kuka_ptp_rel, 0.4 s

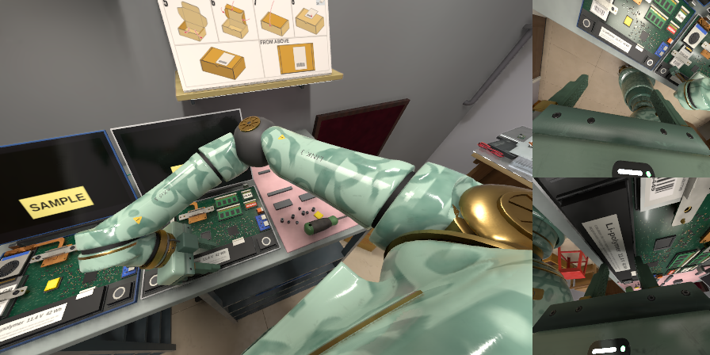R joints 94 -3 -106 90 -135 137 149, 358 -35 32, -16 -56 -82, 96 -27 0, 46. L joints 135 62 -102 117 158 -124 100, 400 284 272, 0 0 -100, 0 -100 0, 110. Torso joints 292. Base. Head -36 46. Camera 149 -47 478, 56 -41 -72, -59 -81 0

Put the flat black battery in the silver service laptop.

R: PTP_REL {A1 0.49, A2 -0.04, A3 0.43, A4 -0.10, A5 0.55, A6 0.51, A7 -0.11}
R: GRIP(61.0)
L: PTP_REL {A1 0.12, A2 0.23, A3 0.00, A4 0.24, A5 0.06, A6 -0.04, A7 0.06}
